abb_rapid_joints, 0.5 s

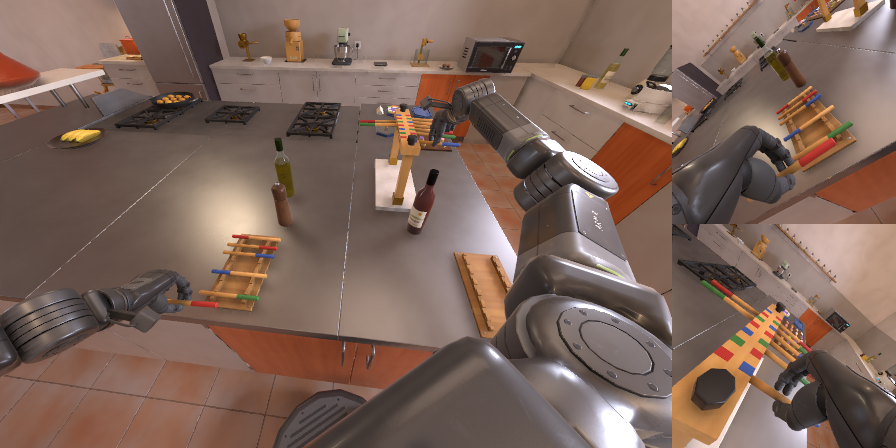R joints 82 67 -66 53 59 -56 24, 561 -688 263, 16 -11 -98, 79 -58 19, 12, tips 14 33 124, 23 60 126, 6 60 125, -10 42 56, -22 41 51. L joints 91 58 -110 120 47 -41 51, 442 164 112, 8 -4 -100, -85 53 -9, 7, tips 15 -36 124, 24 -58 125, 7 -58 125, -10 -43 55, -22 -42 51. Torso joints 390. Base. Head -28 45. Camera 64 -40 605, 62 -33 -71, -47 -88 0
T_ROB_R: MoveAbsJ [82.2,66.8,-66.1,52.9,59.4,-56.3,24.0], vmax, fine, tool0;
T_ROB_R: g_MoveTo 11.9;
T_ROB_R: Set_thumb [14.2,33.1,124.1];
T_ROB_R: Set_index [23.3,59.7,125.6];
T_ROB_R: Set_middle [6.4,60.3,125.0];
T_ROB_R: Set_ring [-9.8,42.5,55.8];
T_ROB_R: Set_little [-21.9,41.4,51.2];
T_ROB_L: MoveAbsJ [90.7,58.1,-109.6,120.4,47.5,-41.0,50.6], vmax, fine, tool0;
T_ROB_L: g_MoveTo 7.3;
T_ROB_L: Set_thumb [15.1,-35.8,124.3];
T_ROB_L: Set_index [24.0,-57.9,125.1];
T_ROB_L: Set_middle [6.6,-58.2,125.0];
T_ROB_L: Set_ring [-9.8,-42.9,55.5];
T_ROB_L: Set_little [-21.8,-42.0,50.7];
Set_torso [390.4];
Set_base [0.0,0.0,0.0];
Set_head [-28.2,45.0];

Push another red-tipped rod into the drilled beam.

T_ROB_R: MoveAbsJ [88.3,65.3,-64.6,56.4,55.9,-65.0,25.5], vmax, fine, tool0;
T_ROB_R: g_MoveTo 18.7;
T_ROB_R: Set_thumb [15.1,30.0,124.1];
T_ROB_R: Set_index [23.2,63.0,125.7];
T_ROB_R: Set_middle [6.3,63.6,125.1];
T_ROB_R: Set_ring [-9.7,40.5,63.8];
T_ROB_R: Set_little [-22.1,40.4,55.0];
T_ROB_L: MoveAbsJ [98.6,72.6,-111.3,125.8,64.8,-44.7,32.9], vmax, fine, tool0;
T_ROB_L: g_MoveTo 0.0;
T_ROB_L: Set_thumb [16.4,-47.7,120.4];
T_ROB_L: Set_index [22.8,-52.1,123.2];
T_ROB_L: Set_middle [5.5,-52.7,123.0];
T_ROB_L: Set_ring [-10.1,-42.4,56.0];
T_ROB_L: Set_little [-21.4,-42.0,50.7];
Set_base [0.0,-0.1,0.0];
Set_head [-28.1,45.0];
